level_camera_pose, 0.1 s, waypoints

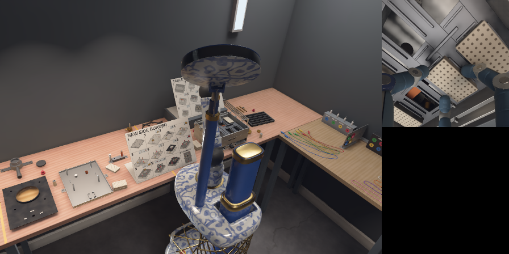R 243 1093 1643, 11 99 1, -73 7 68, 54, tips 0 -34 146, 30 17 146, -31 17 146. Base. Camera 1202, 5 57 82, 100 -8 0
R561773661511599501427507568054t500500500i500500500m500500500 B500500500

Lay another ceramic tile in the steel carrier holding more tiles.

R561768661511599501427507568055
